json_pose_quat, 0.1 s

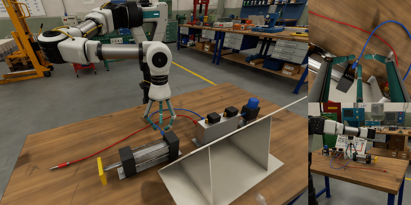R 517 -134 78, 0 0 -100, -9 100 0, 34, tips 0 -23 200, 20 12 199, -20 11 200. Base. Camera 963 -310 496, -80 27 -53, 35 94 -4
{"arm": {"position": [0.517, -0.134, 0.078], "rotation": [0.000, -0.043, 0.999, 0.002], "gripper": 0.034, "thumb": [0.000, -0.023, 0.200], "index": [0.020, 0.012, 0.199], "middle": [-0.020, 0.011, 0.200]}, "base": [0.000, 0.000, 0.000]}

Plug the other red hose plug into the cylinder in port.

{"arm": {"position": [0.513, -0.160, 0.099], "rotation": [0.000, 0.013, 1.000, 0.002], "gripper": 0.033, "thumb": [0.000, -0.022, 0.200], "middle": [-0.020, 0.012, 0.200]}}
